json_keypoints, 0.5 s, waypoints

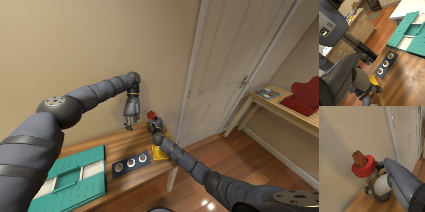R 655 -70 971, 73 48 -49, 57 -82 4, 43, tips 15 17 125, 24 75 126, 6 74 126, -10 40 66, -21 39 59. L 538 46 1127, -1 0 -100, 96 -26 -1, 78, tips 15 0 125, 24 -93 126, 6 -94 125, -10 -40 66, -21 -39 59. Base. Camera 133 -18 1563, 74 -16 -65, -21 -98 0
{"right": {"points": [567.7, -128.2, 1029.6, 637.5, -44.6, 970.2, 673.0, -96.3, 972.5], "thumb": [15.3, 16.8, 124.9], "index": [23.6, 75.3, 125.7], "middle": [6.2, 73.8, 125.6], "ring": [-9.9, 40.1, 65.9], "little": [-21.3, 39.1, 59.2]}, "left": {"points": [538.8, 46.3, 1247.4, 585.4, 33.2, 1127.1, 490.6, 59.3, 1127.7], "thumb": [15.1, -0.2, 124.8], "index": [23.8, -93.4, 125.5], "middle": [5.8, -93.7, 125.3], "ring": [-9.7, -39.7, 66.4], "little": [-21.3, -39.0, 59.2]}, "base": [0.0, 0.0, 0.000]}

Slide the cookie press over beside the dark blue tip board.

{"right": {"points": [568.4, -127.8, 1029.4, 645.8, -55.5, 970.3, 665.9, -84.6, 971.6], "thumb": [17.3, 45.1, 117.4], "index": [22.6, 57.4, 122.3], "middle": [5.9, 56.8, 120.3], "ring": [-9.8, 40.1, 63.7], "little": [-21.0, 39.1, 57.3]}, "left": {"points": [538.6, 46.3, 1247.4, 585.2, 33.3, 1127.1, 490.4, 59.3, 1127.8], "thumb": [15.2, -0.6, 124.9], "index": [23.9, -92.9, 125.5], "middle": [5.8, -93.0, 125.3], "ring": [-9.8, -39.8, 66.1], "little": [-21.0, -39.0, 59.6]}, "base": [-0.2, 0.0, 0.000]}
